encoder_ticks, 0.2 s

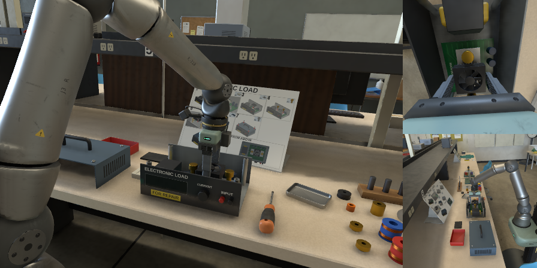R joints 14 16 -14 108 5 57 -119, 456 -199 76, 0 0 -100, 100 -1 0, 75. Torso joints 442. Base. Camera -194 -362 388, 91 28 -30, 31 -95 6
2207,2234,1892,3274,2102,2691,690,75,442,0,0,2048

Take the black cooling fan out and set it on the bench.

2207,2234,1892,3274,2102,2690,689,57,442,0,0,2048
